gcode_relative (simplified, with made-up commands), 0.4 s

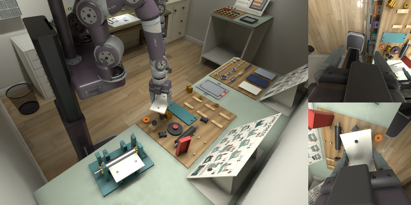R 239 -338 1045, 7 -12 -99, -58 80 -14, 73. L 411 -41 1156, 0 0 -100, 0 -100 0, 94. Base. Camera -194 -859 1679, 43 58 -69, 83 -56 5

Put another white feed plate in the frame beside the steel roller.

T1 G91 G1 X0.0 Y-0.3 Z-0.2 A0.0 B0.0 C0.0 S67.3
T2 G91 G1 X0.0 Y-0.4 Z-0.1
M100 (base) -27.3 53.8 -12.2
